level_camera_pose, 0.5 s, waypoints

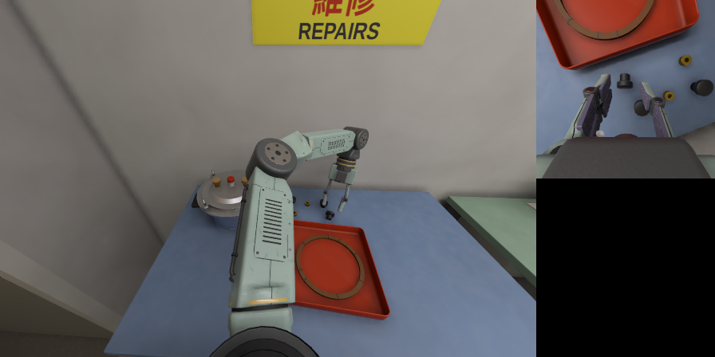R 246 487 478, -16 93 -32, -89 0 46, 47. Base. Camera 561, 0 61 79, 100 0 0
R561622369484593468411500546047 B500500500

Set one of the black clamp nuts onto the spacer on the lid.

R562633369483593467411500545047
